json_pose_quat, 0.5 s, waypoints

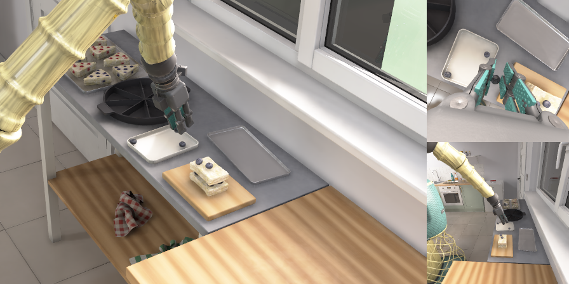R 744 -162 122, 37 1 -93, 0 -100 -1, 19. Base. Camera -396 -1335 1105, 62 57 -54, 70 -71 5
{"arm": {"position": [0.744, -0.162, 0.122], "rotation": [0.007, -0.982, 0.000, -0.189], "gripper": 0.019}, "base": [0.000, 0.000, 0.000]}

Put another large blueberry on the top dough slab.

{"arm": {"position": [0.733, -0.284, 0.116], "rotation": [0.002, -0.983, -0.001, -0.185]}}
